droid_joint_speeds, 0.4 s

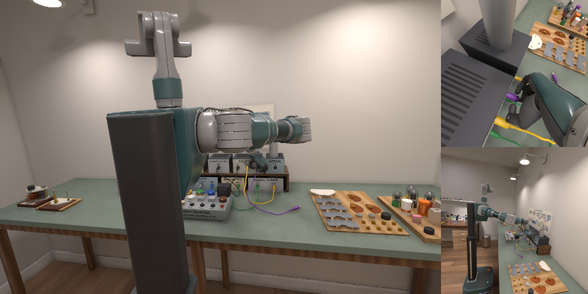R joints 81 40 -96 84 59 -80 149, 654 -206 138, 35 31 -88, 1 -94 -33, 14, tips 17 27 106, 17 68 108, 6 43 71, -10 41 62, -22 40 56. Torso joints 771. Base. Camera -479 -244 529, 96 20 -21, 19 -98 -6

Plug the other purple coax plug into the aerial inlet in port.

[0.00, 0.01, 0.00, 0.01, 0.00, 0.00, 0.00, 0.86, 0.000, 0.000, 0.000, 0.000, 0.000, 0.000, 0.000, 0.000, 0.002, 0.000, 0.000, 0.006, -0.001, 0.000, 0.003, 0.000, -0.001, 0.000, -0.002]
